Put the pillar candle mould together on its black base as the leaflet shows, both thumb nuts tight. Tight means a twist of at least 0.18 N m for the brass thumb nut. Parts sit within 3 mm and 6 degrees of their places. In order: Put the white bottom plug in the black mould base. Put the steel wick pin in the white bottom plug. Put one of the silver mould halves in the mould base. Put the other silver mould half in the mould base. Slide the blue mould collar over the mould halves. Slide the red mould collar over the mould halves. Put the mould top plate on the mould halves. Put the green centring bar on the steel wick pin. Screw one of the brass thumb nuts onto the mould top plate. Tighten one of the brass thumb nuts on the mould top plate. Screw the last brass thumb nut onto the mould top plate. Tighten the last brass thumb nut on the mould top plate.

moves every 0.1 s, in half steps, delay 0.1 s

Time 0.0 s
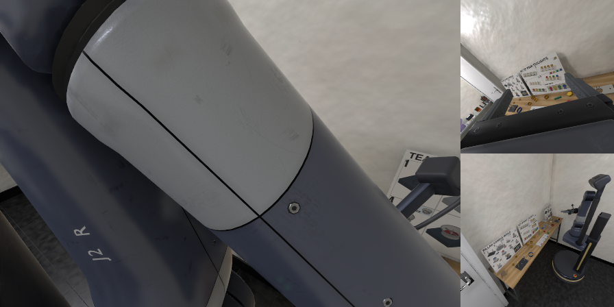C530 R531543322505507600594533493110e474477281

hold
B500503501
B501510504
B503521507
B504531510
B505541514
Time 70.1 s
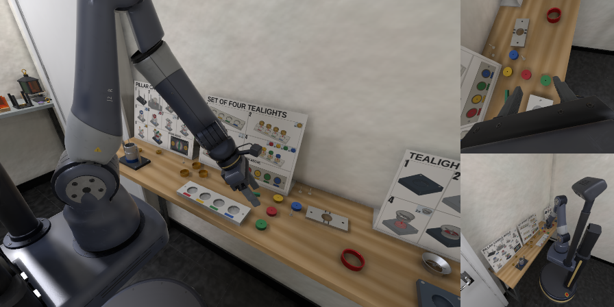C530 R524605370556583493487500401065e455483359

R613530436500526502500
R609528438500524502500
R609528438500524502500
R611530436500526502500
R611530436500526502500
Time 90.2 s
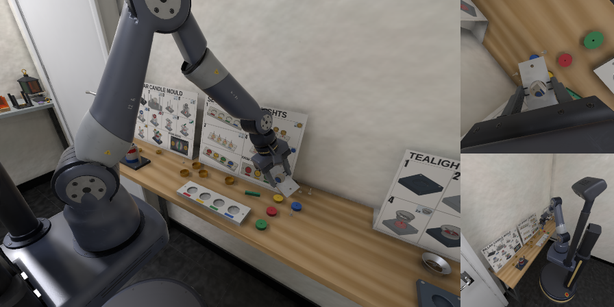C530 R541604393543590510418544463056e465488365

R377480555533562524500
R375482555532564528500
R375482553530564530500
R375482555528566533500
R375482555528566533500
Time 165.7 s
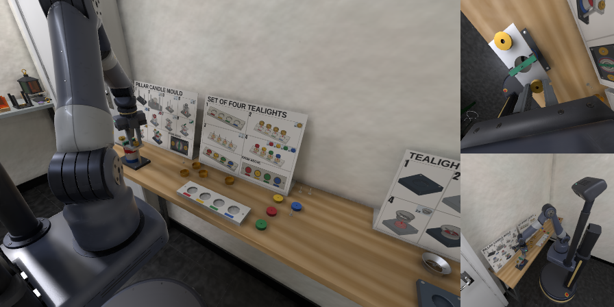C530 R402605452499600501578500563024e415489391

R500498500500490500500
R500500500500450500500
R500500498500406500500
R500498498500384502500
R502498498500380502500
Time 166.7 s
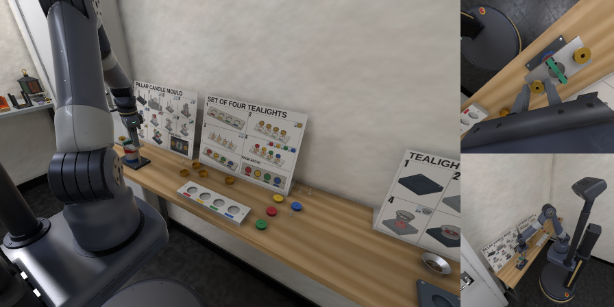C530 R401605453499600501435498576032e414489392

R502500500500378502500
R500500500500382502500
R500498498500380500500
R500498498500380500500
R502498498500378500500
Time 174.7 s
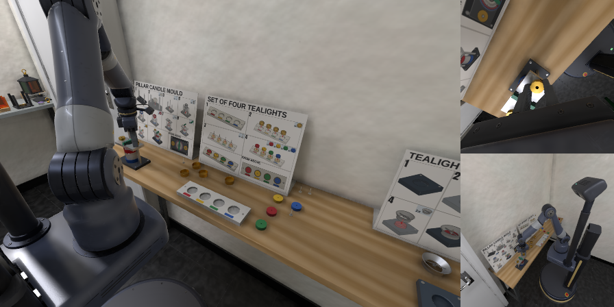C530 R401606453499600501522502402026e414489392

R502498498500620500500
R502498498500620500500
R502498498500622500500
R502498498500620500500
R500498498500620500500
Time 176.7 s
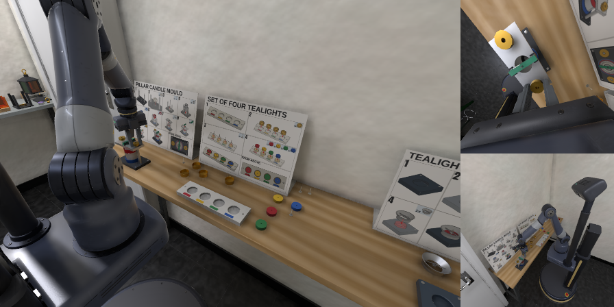C530 R402606452500600501577500564026e414489392

hold
R500498498500500500500
hold
hold
hold
R502498498500500500500
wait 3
R500498498500498500510
R498498500502490502506
R498500500502450502500
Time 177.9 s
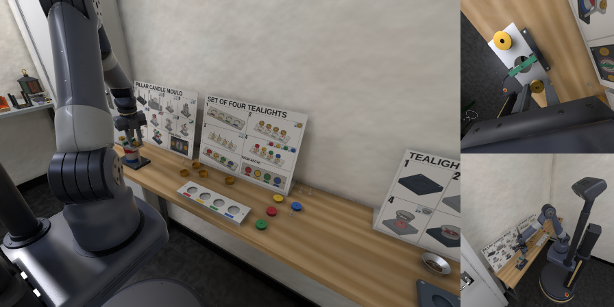C530 R401606452499600501577500564033e414489392

R502500498500406500500
R502500498500384500500
R500498498500380500500
R502498498500378500500
R502498498500378500500
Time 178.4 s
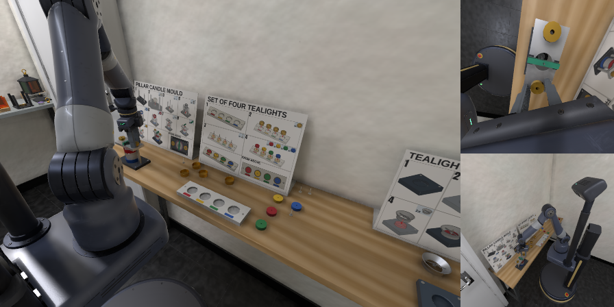C530 R401606453499600502496498600032e414489392

R502498500500380500500
R500500498500380500500
R500500498500380500500
R502498498500382500500
R502498498500378500500
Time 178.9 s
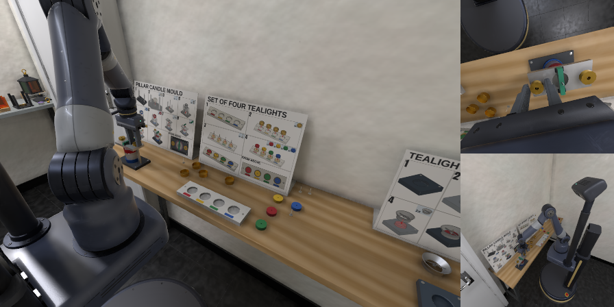C530 R401606453499600502409499540032e414489392

R502498498500378500500
R500500498500380500500
R500498498500380500500
R502498498500380500500
R502498500500378500500
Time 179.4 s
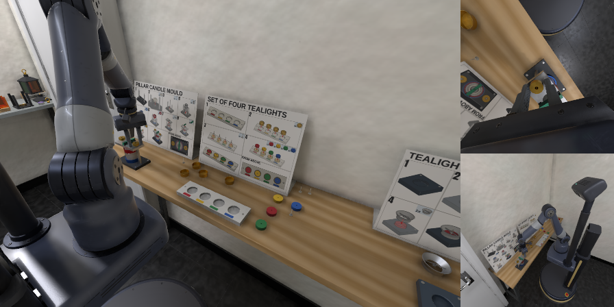C530 R401606453499600502424500435032e414489392

R502500500500378500500
R500500498500380500500
R502498498500378500500
R502498498500378500500
R502498498500382500500
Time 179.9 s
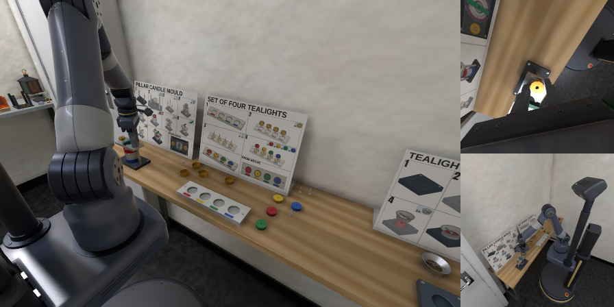C530 R401606453499600501527501404032e414489392

R500498498500380500500
R500498498500378502500
R502500498500388502468
R502500498502430500500
hold
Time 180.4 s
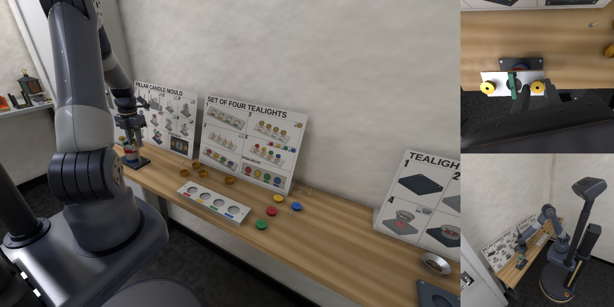C530 R401606453499600501597501475028e414489392

R500498500500496500500
R500498500500508500500
R500498500500546500500
R500498500500588500500
R500498500500608500500
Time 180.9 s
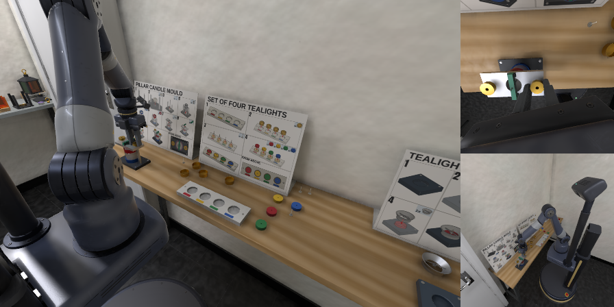C530 R401606453499600501591501459026e414489392

R500498500502616500500
R500498500502614500500
R500498498500614500500
R500498498500614500500
R500498498500612500500
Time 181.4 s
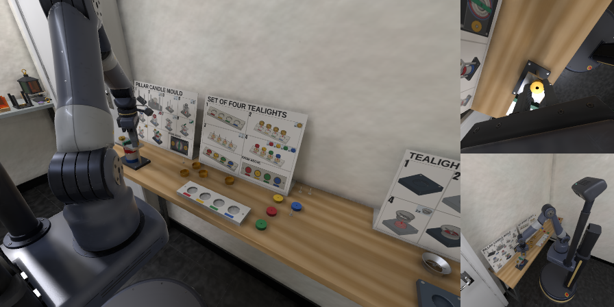C530 R401606453499600501509501400026e414489392

R500498498500610500500
R500498498500612500500
R500498498500614500500
R500498498500612500500
R500498498502610500500
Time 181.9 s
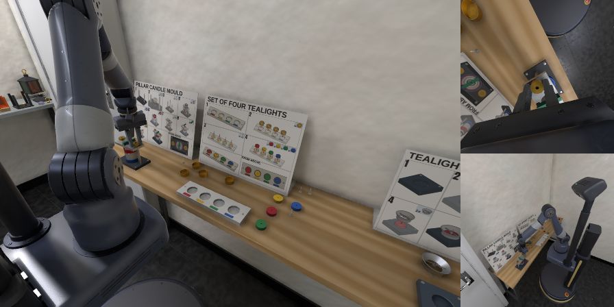C530 R401606453499600501418500442026e414489392

R500498498502610500500
R500498498500612500500
R500498498500608500500
R500498498500588500500
R500498498500568500500
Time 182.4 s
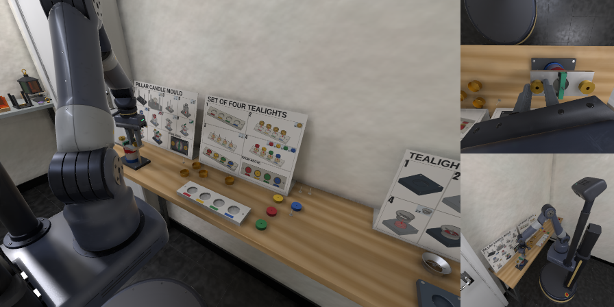C530 R402606453499600501407499538026e414489392

R500498498502558500500
R500498498502556500500
R500498498500554500500
R500498498500554502500
R500498498500554502500
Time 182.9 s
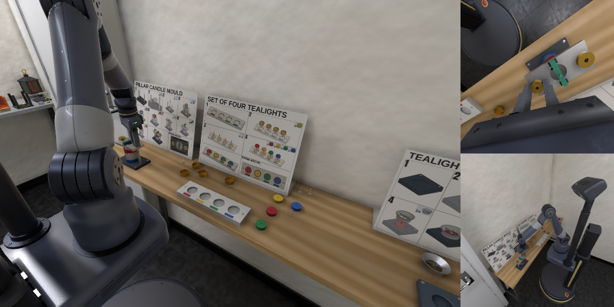C530 R402606453499600501440498580026e414489392

R500498498500554500500
R500498498500554500500
R500498498500554500500
R500498500500556500500
R502498498500556500500
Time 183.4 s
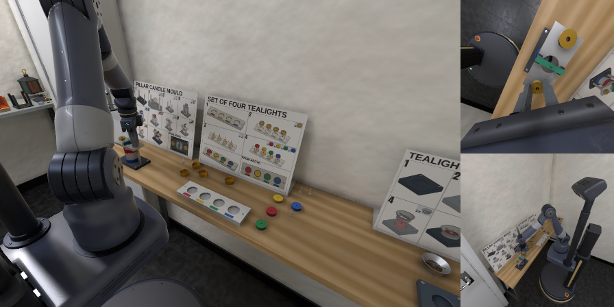C530 R401606453499600501486499599025e414489392

R502498498502556500500
R502498498502554500500
R500498498500540500500
R502498498500488500500
hold
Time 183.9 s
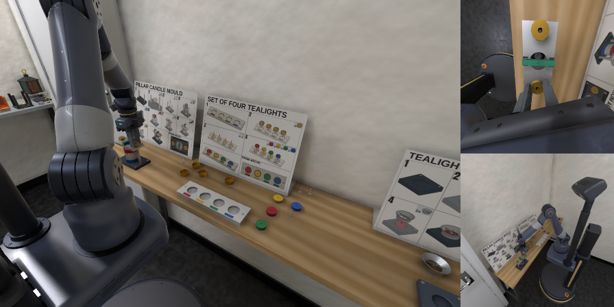C530 R401606453499600501525499597025e414489392

hold
hold
hold
R502498498500498500512
hold
hold
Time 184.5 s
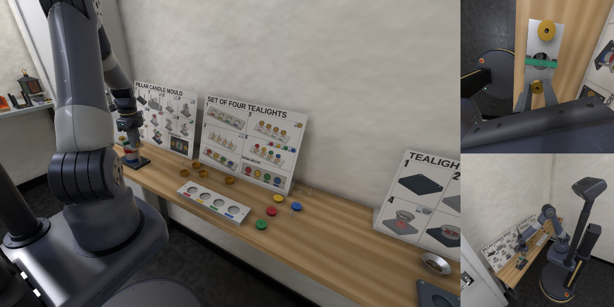C530 R401606453499600502516499599033e414489392

hold
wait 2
R500486498
R500470496502500500504
R503454488506500502500
R507444474512498503515
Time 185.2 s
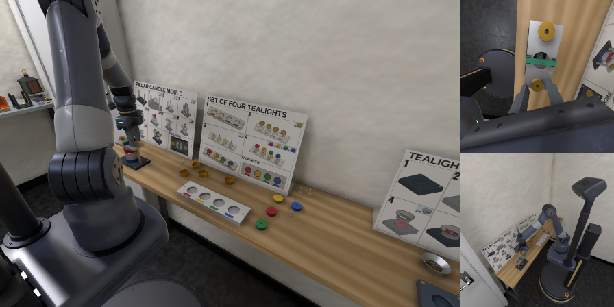C530 R401603452499600502516498599037e415488390

R512446453522498505500
R515452435532500506514
R514460429536500508500
R514462433532500508508
R511470447526500507500
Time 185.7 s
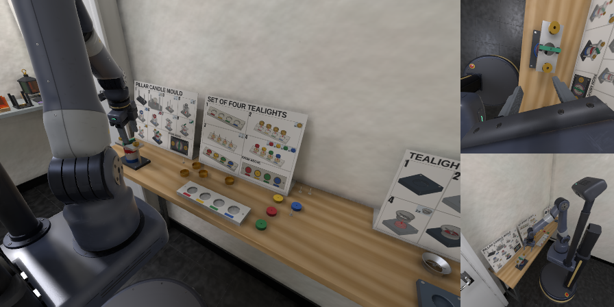C530 R404590439494597525516476596063e420478363

R510478461520500505500
R507486476512500503500
R505490486506500502500
R502496494502500500500
hold
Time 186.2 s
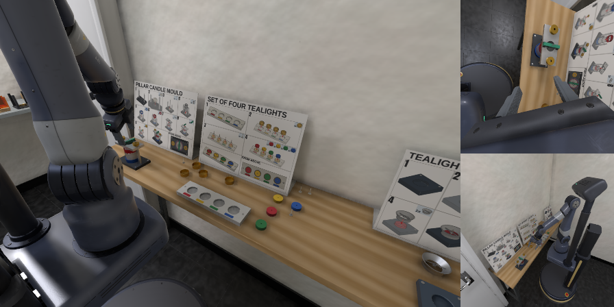C530 R406584430490591541517461590068e424476343

hold
hold
hold
hold
hold
